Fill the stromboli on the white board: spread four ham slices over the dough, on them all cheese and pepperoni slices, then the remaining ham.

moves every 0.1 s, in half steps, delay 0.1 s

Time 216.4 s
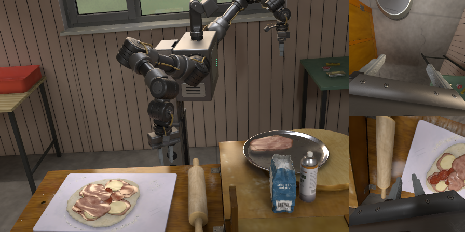C525 R479696564499600500410499457026e451602615 L637669790500600500520500598110e600590840

R671490545501448497500
R667494551501452497500
R667498555501458497500
R665502560501464497500
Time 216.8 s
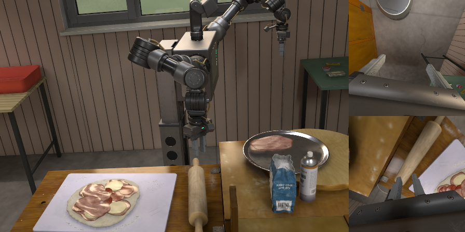C525 R511693573499600500430499429026e464600605 L637669790500600500520500598110e600590840

R664506565501470497500
R658508565501478497500
R645512560501488497500e624508460
R627518555503496497500e621494477
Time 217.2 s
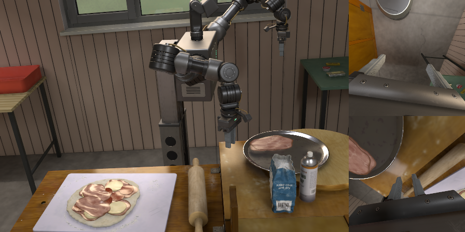C525 R542694584500600499446499416026e484605593 L637669790500600500520500598110e600590840

R612532548e616494486
R597540544505500496500
R572542530
R552534519
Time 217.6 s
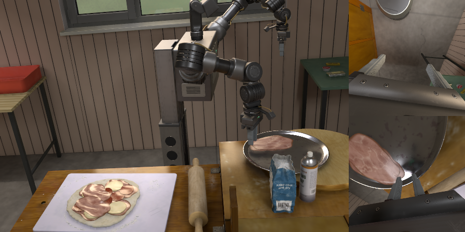C525 R564699594500600501448501415026e507604590 L637669790500600500520500598110e600590840

R527520508503500497500
hold
hold
hold
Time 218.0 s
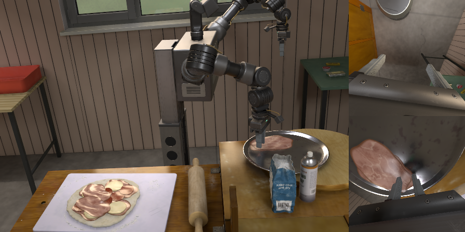C525 R570704597501600503448503415026e515606589 L637669790500600500520500598110e600590840

hold
hold
hold
R500500500
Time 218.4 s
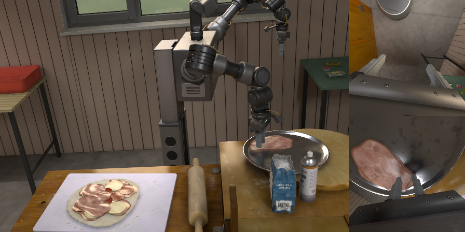C525 R570704597502600503448503415026e514606589 L637669790500600500520500598110e600590840

R500500500
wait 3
R499502498498506501500
R497504497498510501500
R497506497500512500500
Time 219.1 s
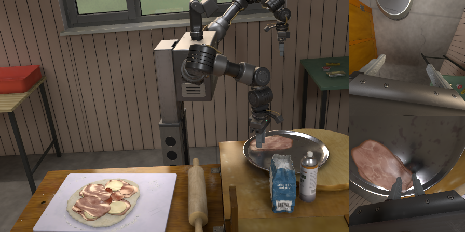C525 R570704597502600503447503415026e514606589 L637669790500600500520500598110e600590840

R497508497500512500500
R497508497500514500500
R495510498500512500500
R497510499
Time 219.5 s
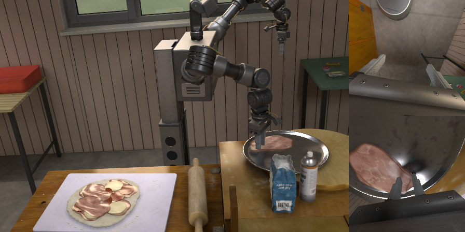C525 R570706596502600502440503420026e514607588 L637669790500600500520500598110e600590840

R500510500
R500510500
R500512500
R500514500
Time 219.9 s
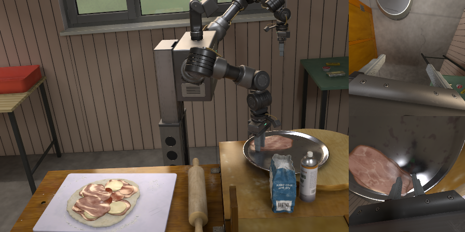C525 R570708596502600502438503422026e514608588 L637669790500600500520500598110e600590840

R500500500
hold
hold
hold
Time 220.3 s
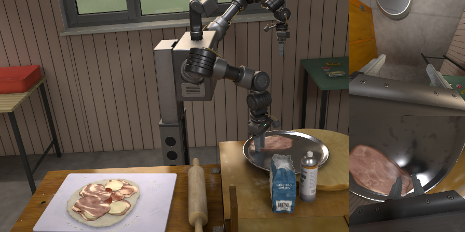C525 R569708596502600502438503422026e514609588 L637669790500600500520500598110e600590840

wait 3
R500502500
R501504502
R505506507
R507506512500500500473
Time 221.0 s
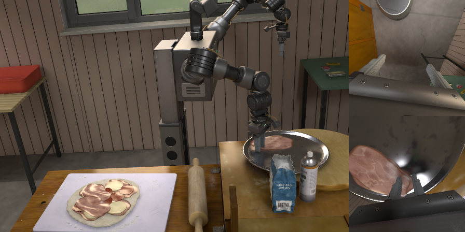C525 R570708596502600502438503422026e514609588 L637669790500600500520500598110e600590840

R507506510
hold
hold
hold
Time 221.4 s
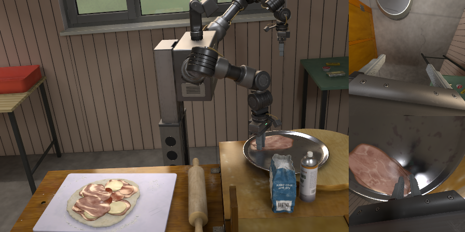C525 R571708598502600502438503422008e516608588 L637669790500600500520500598110e600590840

hold
R499504498
R499496498
R499484498
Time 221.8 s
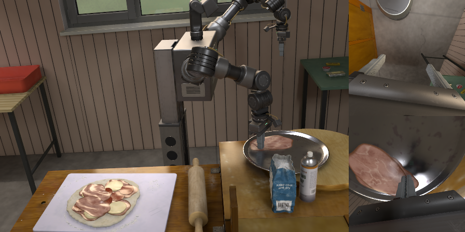C525 R571708598502600502438503422001e516608588 L637669790500600500520500598110e600590840

R503462503
R507446510
R507456510
hold
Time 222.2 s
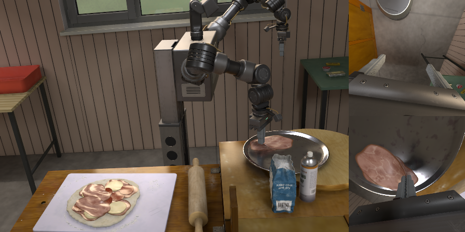C525 R572701598502600502438503422001e515605590 L637669790500600500520500598110e600590840

R500498500
hold
hold
hold
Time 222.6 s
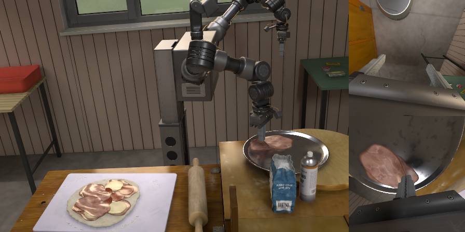C525 R572700599502600502438503422001e515603590 L637669790500600500520500598110e600590840

R499498503
R500498504
hold
hold
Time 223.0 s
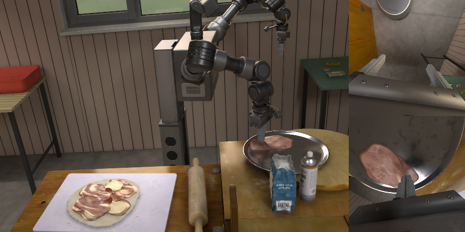C525 R572699599502600502438503422001e515603590 L637669790500600500520500598110e600590840

hold
R497482499498500501500
R494458496
R491418493496500502500
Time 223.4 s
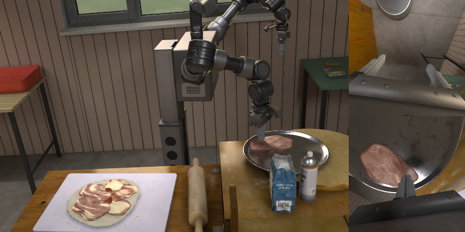C525 R571698599502600502438502422001e515602591 L637669790500600500520500598110e600590840

R483386490497500503500
R470368480
R454370468499502503500e440430554
R421402442499510503500e423446548
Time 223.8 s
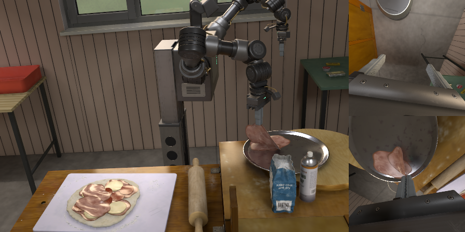C525 R568677596501600500438500422001e508592597 L637669790500600500520500598110e600590840

R390442421499518503500e410470538
R364488410501534502500e401494527
R351516409500548500500e399512519
R345532420499560503500
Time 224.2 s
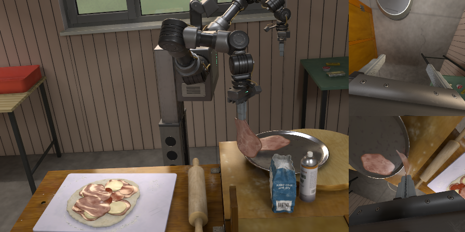C525 R546667582500600500426501432001e491586604 L637669790500600500520500598110e600590840

R344536436499566503500e409520521
R345538453498570505500e420510532
R345538468497570508500e429508532
R344542481498568516500
